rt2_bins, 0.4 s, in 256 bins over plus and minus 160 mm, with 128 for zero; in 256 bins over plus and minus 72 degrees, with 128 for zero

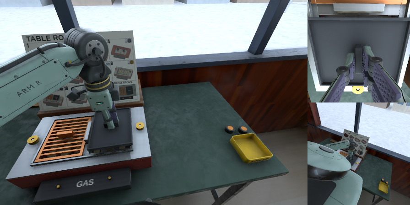R 562 76 131, 0 -1 -100, 100 0 0, 12. Base. Camera 240 -14 477, 75 -13 -65, -17 -99 0

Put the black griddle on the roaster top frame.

0 128 130 122 128 128 128 255 128 128 128
